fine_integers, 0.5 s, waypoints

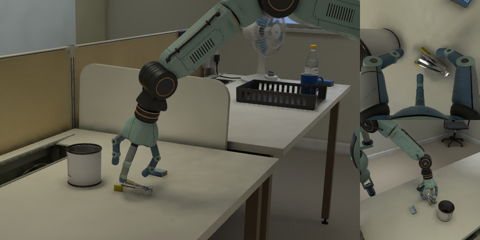R 572 397 50, 33 -1 -95, -92 24 -32, 77, tips 0 -46 147, 40 23 146, -40 23 147. Camera -117 1604 511, 40 -89 -23, -91 -42 2
57217,39660,4987,-17683,22605,-3091,7693,0,-4607,14660,4037,2321,14645,-4045,2346,14680

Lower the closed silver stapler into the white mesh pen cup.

58560,40345,3749,-17026,20933,-6331,7728,0,-4625,14663,4048,2345,14676,-4069,2365,14683
